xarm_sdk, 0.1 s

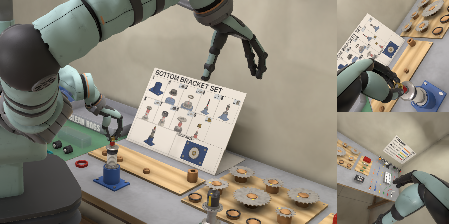R 330 -430 588, 0 0 -100, 100 0 0, 81, tips 13 -10 103, 18 89 104, 3 90 105. L 366 308 165, 0 1 -100, -98 -20 0, 8, tips 14 -28 104, 20 -50 105, 5 -48 105. Base. Camera -165 -1240 858, 40 85 -35, 91 -41 5
right.set_servo_cartesian([330.2, -430.3, 587.7, 180.0, -0.1, 90.0])
right.set_gripper_position(850)
right.move_thumb(12.6, -10.3, 103.3)
right.move_index(17.8, 89.0, 104.3)
right.move_middle(3.4, 89.6, 105.3)
left.set_servo_cartesian([366.0, 307.9, 164.6, 179.9, 0.4, -78.7])
left.set_gripper_position(86)
left.move_thumb(14.0, -28.5, 104.3)
left.move_index(20.0, -50.1, 105.3)
left.move_middle(5.5, -48.3, 104.5)
base.move(0.0, 0.0, 0.0)

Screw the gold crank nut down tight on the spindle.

right.set_servo_cartesian([330.0, -429.9, 587.9, 180.0, -0.1, 90.0])
left.set_servo_cartesian([364.7, 308.2, 164.3, 179.5, 0.1, -105.7])
left.set_gripper_position(0)
left.move_thumb(13.4, -41.2, 100.3)
left.move_index(18.8, -42.4, 103.3)
left.move_middle(5.4, -42.6, 102.8)
base.move(0.0, -0.1, 0.0)
